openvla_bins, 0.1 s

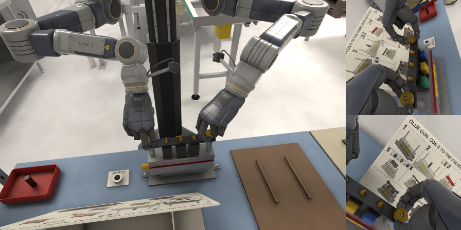R -64 68 591, 5 72 69, 11 68 -72, 19, tips 14 29 124, 23 62 125, 6 63 125, -10 43 56, -22 42 51. L 107 50 598, 5 73 69, 82 -42 39, 18, tips 16 -30 124, 24 -65 125, 6 -63 124, -10 -43 56, -22 -42 51. Base. Camera 1483, -4 -72 -69

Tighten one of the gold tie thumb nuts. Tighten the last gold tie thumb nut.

127 128 128 129 155 154 11 128 128 128 128 128 128 128 128 128 128 128 128 128 128 128 128 128 129 130 154 154 9 128 128 128 128 128 128 128 128 128 128 128 128 128 128 128 128 128 128
